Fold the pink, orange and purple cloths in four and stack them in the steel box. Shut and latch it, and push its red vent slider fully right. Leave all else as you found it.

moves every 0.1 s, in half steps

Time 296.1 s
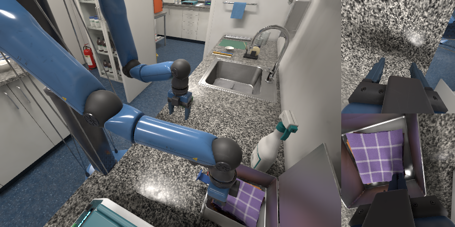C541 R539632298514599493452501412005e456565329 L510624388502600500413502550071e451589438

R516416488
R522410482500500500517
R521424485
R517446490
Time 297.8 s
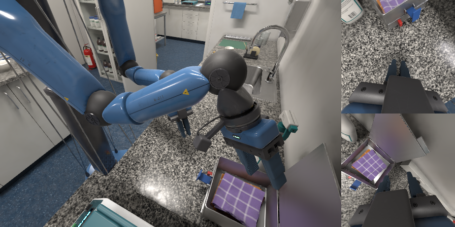C541 R549575289549578461539440430049e454568332 L517624355533584457411513456006e446589439

R513422486457436493500 L515496422461440493494
R509434488462448494500 L511496436466452494500
R507454492473462497500 L507496452476466495500
R502478496487480498500 L504498475486482496500
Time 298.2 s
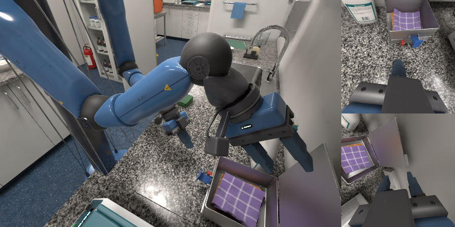C541 R552561286567565465557424468049e451569330 L519623341552572454433501426000e446589435

R503492501
hold
hold
hold
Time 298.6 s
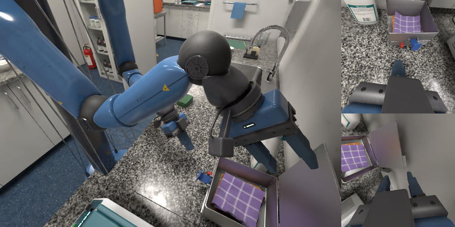C541 R552560286569564466557423471049e451569329 L520623340554571454435500424000e446589435

hold
R531510482500500500503
R564518467
R579518461
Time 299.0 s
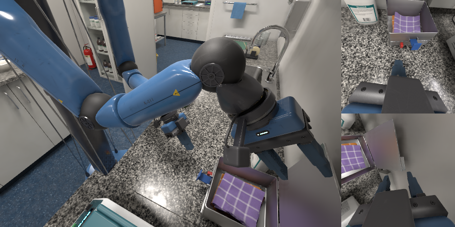C541 R559562283569564466557423471052e455565328 L519623340554570454435500424000e446589435

R578520464
R570522466
R559526470
R536538482
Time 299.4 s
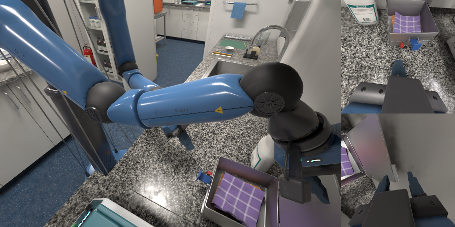C541 R575568275568565466558424471052e464554323 L520623340554571454435500424000e446589435

R510548494499500498497
R494538501
R485522506
R471508514
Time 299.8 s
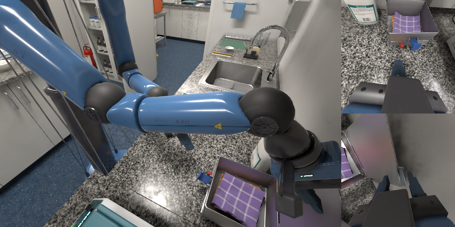C541 R575576275569564465557423471052e462557324 L520623340554571454435500424000e446589435

R456500523500500500486
R446500527
R441508530
R441512530501500502500
